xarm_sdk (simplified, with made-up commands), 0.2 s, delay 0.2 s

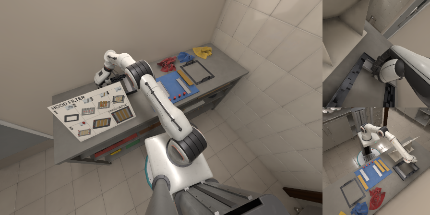R 716 390 914, 7 3 -100, -13 99 2, 0, tips 22 58 176, 34 75 178, 10 76 177, -14 61 80, -31 59 72. Base. Camera 6 138 1640, 47 -15 -87, -31 -95 0
arm.set_servo_cartesian([715.7, 390.3, 914.1, 178.6, 4.0, -172.7])
arm.set_gripper_position(0)
arm.move_thumb(21.9, 58.0, 176.5)
arm.move_index(34.1, 75.1, 177.7)
arm.move_middle(10.0, 75.5, 177.4)
arm.move_ring(-14.2, 60.8, 79.7)
arm.move_little(-31.0, 59.4, 72.3)
base.move(0.0, 0.0, 0.0)

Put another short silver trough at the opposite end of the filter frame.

arm.set_servo_cartesian([715.9, 390.2, 912.3, 178.2, 4.2, -172.7])
arm.move_thumb(24.9, 84.0, 166.5)
arm.move_index(30.8, 63.0, 172.6)
arm.move_middle(7.2, 61.5, 170.4)
arm.move_ring(-14.6, 60.5, 79.8)
arm.move_little(-30.3, 58.9, 72.8)
